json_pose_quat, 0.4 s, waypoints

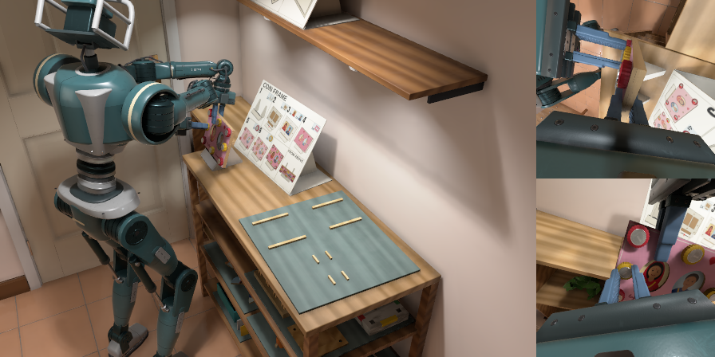R 488 19 914, 83 -45 -32, -27 -84 48, 21. L 502 -41 949, -37 -4 -93, 84 -45 -31, 12. Base. Camera -842 -1269 1879, 67 49 -55, 58 -81 -1
{"right": {"position": [0.488, 0.019, 0.914], "rotation": [0.286, 0.814, 0.014, 0.506], "gripper": 0.021}, "left": {"position": [0.502, -0.041, 0.949], "rotation": [0.083, -0.834, -0.518, 0.170], "gripper": 0.012}, "base": [0.000, 0.000, 0.000]}

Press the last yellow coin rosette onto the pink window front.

{"right": {"position": [0.485, 0.021, 0.915], "rotation": [0.287, 0.814, 0.014, 0.505], "gripper": 0.031}, "left": {"position": [0.502, -0.040, 0.941], "rotation": [0.085, -0.833, -0.518, 0.172], "gripper": 0.000}}
